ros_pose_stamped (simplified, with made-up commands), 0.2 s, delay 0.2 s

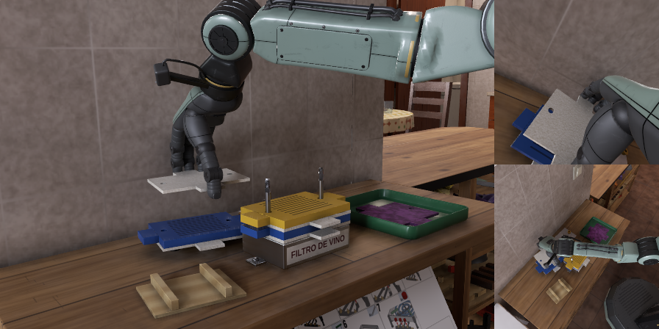R 532 536 109, 1 1 -100, 99 16 1, 115, tips 20 -24 141, 27 138 142, 5 138 143, -16 131 143. Camera -241 657 286, 95 -25 -19, -26 -96 -3
pose: {position: {x: 0.5319, y: 0.5361, z: 0.1088}, orientation: {x: 0.649, y: 0.761, z: 0.004, w: 0.000}}
gripper: {position: 0.1152}
thumb: {thumb_x: 0.0199, thumb_y: -0.0239, thumb_z: 0.1409}
index: {index_x: 0.0274, index_y: 0.1381, index_z: 0.1418}
middle: {middle_x: 0.0053, middle_y: 0.1381, middle_z: 0.1426}
ring: {ring_x: -0.0158, ring_y: 0.1311, ring_z: 0.1428}

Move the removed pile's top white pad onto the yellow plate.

pose: {position: {x: 0.5061, y: 0.4842, z: 0.1569}, orientation: {x: 0.616, y: 0.787, z: -0.002, w: -0.001}}
thumb: {thumb_x: 0.0185, thumb_y: -0.0169, thumb_z: 0.1429}
index: {index_x: 0.0276, index_y: 0.1283, index_z: 0.1457}
middle: {middle_x: 0.0053, middle_y: 0.1332, middle_z: 0.1435}
ring: {ring_x: -0.0158, ring_y: 0.1310, ring_z: 0.1429}
